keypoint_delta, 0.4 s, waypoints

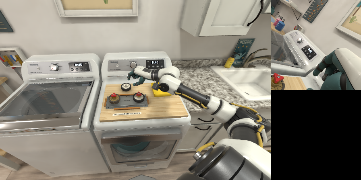R -20 385 529, -53 80 28, -69 -60 41, 16, tips 15 25 124, 16 68 125, 6 44 75, -10 40 66, -21 39 60. Base. Head -33 40. Camera 1544, 0 65 76, 100 0 0

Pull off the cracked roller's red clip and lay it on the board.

R455585487475478523475462518t500499500i500501500m500500500r500500499l500500499 B500500500
